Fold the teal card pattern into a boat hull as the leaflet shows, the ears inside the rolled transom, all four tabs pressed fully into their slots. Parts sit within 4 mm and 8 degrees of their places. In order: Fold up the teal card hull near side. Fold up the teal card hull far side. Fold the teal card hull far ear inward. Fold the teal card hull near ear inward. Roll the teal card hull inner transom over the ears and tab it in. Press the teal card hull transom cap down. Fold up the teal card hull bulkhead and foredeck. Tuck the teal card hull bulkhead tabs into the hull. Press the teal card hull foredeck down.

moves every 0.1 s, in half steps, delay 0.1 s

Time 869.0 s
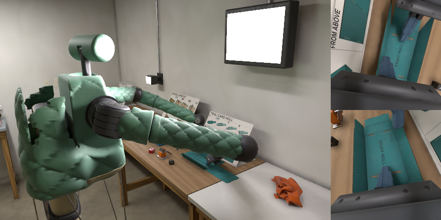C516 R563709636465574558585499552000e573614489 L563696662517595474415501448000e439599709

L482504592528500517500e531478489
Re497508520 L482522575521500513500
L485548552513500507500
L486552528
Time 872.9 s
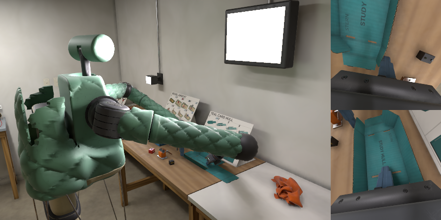C516 R563709636465574558585500552000e573613490 L526706665504600494415500448000e422593717

L548496514
L538496504
L528496494
L527498479
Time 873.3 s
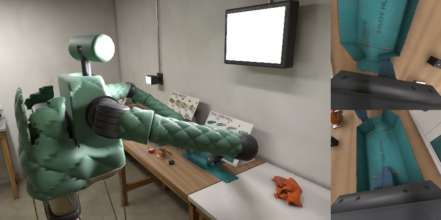C516 R563709636465574558585500552000e573613490 L534706667504600494415500448000e428593714

L524498470
L515496479
L503494494501500501536
L486482528506500503500
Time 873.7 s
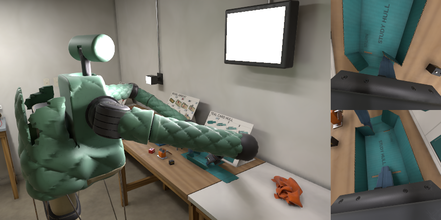C516 R563709636465574558585500552000e573613490 L538706663504600494415500448000e432594713

L475472557509500506540
L478476559507500504540
L485490552506500503540e494492503
L490510555503500503540e501506499
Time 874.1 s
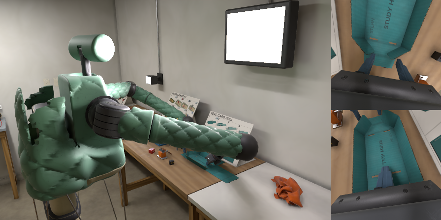C516 R563709636465574558585499552000e573613490 L534702674501600499415500448070e427591715

L496522558501500501530e503516497
L497520537
L497506511
hold
